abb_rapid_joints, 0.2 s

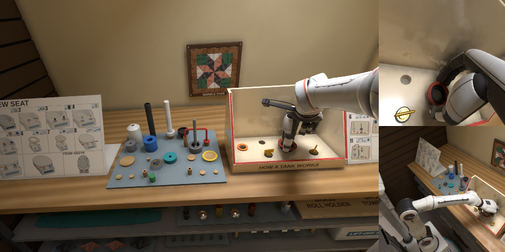R joints 15 -7 121 -26 36 17, 558 -149 63, 0 1 -100, 87 -50 0, 61, tips 21 25 176, 34 106 178, 9 108 178, -14 59 84, -31 58 76. Torso joints 357. Base. Camera -14 215 531, 84 1 -54, -2 -100 -5
MoveAbsJ [15.4,-7.4,121.3,-25.7,35.9,17.2], vmax, fine, tool0;
g_MoveTo 61.1;
Set_thumb [21.3,24.8,176.3];
Set_index [34.2,106.4,177.8];
Set_middle [9.0,108.1,178.1];
Set_ring [-14.4,58.9,83.8];
Set_little [-30.6,58.0,75.8];
Set_torso [356.9];
Set_base [0.0,0.0,0.0];

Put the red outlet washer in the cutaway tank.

MoveAbsJ [15.4,-7.2,121.6,-25.8,35.4,17.6], vmax, fine, tool0;
g_MoveTo 46.5;
Set_thumb [21.2,30.4,176.2];
Set_index [33.6,103.6,177.3];
Set_middle [9.0,106.0,177.0];
Set_ring [-14.7,59.3,83.7];
Set_little [-29.8,57.9,75.6];
